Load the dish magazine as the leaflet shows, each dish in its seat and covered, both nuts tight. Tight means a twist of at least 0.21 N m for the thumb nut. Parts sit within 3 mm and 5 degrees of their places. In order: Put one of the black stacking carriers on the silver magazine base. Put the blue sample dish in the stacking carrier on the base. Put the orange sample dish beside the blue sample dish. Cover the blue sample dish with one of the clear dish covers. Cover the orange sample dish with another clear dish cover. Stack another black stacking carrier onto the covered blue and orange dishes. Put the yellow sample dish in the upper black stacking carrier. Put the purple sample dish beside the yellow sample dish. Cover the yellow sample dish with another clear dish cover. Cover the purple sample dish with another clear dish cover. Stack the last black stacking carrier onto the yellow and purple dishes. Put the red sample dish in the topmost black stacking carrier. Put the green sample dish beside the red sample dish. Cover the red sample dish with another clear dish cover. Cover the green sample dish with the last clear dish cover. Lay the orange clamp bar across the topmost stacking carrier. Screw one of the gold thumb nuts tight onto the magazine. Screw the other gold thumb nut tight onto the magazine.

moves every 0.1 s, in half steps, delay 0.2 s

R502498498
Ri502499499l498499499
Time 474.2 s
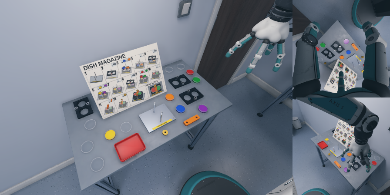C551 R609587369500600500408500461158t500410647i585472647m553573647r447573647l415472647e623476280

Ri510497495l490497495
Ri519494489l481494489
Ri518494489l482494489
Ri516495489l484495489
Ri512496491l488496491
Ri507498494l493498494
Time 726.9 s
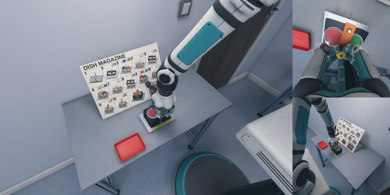C551 R520644341500600500599500484021t500482646i518494647m512514647r490515646l481495646e572496317

R502498498500498500500t500499500i499500500m500500501r501500500l500501500
R502498498500494500500i501500500m500501500r500501500l499500500
R504498500500490500500t500499500r500501500
R502498500500466500500i500500499m500500499r500501499l499499499
R502498500500430500500t500499499i501500499m501501499r499501499l499499499
R502498498500406500500t500496499i504498499m503503499r498503499l496498499
R502498498500400500500m503503500r498503500l497499501
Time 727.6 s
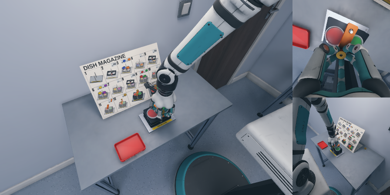C551 R520644341500600500600500497025t500479647i520493647m512516647r488517647l480495646e572496317

R502498500500398500500t500497500i503499500m503503500r499502500l499500501
R504498500500398500500m501502501l500500501
R504498500500400500500m500501500r499500500l500499500
R502498500500400500500m499500500
R502498500500398500500
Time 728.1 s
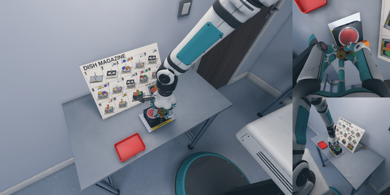C551 R520644341500600500561500579033t500476646i523492646m516519647r487520646l477494646e572497317

R502498500500398500500
R502496500500400500500
R502496500500400500500
R504498498500398500500
R504498498500398500500
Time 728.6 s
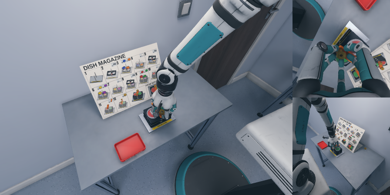C551 R520644341500600500479500598033t500475646i524492646m515519647r486520646l477493646e572497317

R502498500500400500500
R502498500500400500500
R502498500500400500500
R502498498500398500500
R502498498500398500500
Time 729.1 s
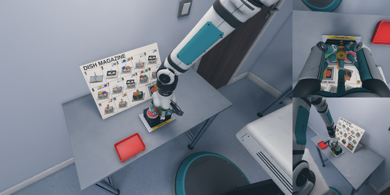C551 R520644341500600500404500529033t500475646i524492646m515519647r486520646l477493646e572496317

R504498500500400500500
R504498500500400500500
R502498500500398500500
R502498498502398500500
R502498498502400502500
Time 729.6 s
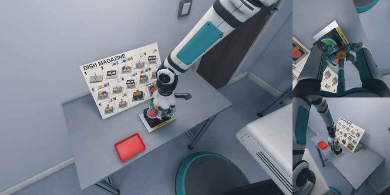C551 R521644341500600500422500438033t500475646i524492646m515519647r486520646l477493646e572497317

R502498500500400502500
R504498500500400500500
R504498500500398500500
R502498498500398500500
R502498500500400500500
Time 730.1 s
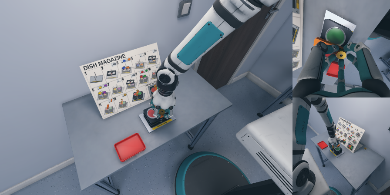C551 R520644341500600500506500400033t500475646i524492646m515519647r486520646l477493646e572496317

R502498500500412500500
R504498500500450500500
hold
hold
Rm499500500
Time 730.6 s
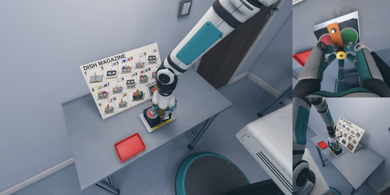C551 R520644341500600500576500435033t500475646i524492646m515519647r486520646l477493646e572497317

R502498498500504502500t500503500i497501500m497497500r502498500l503501500
R502498498500506502500t500504500i496502500m497496500r502497500l504501500
R502496500500514500500t500504500m497496499
R502498500500548500500t500504500i496502500m497496499r502497500l504501500
R502498500500584500500t500504500i496501500m497496500r502497500l504501500
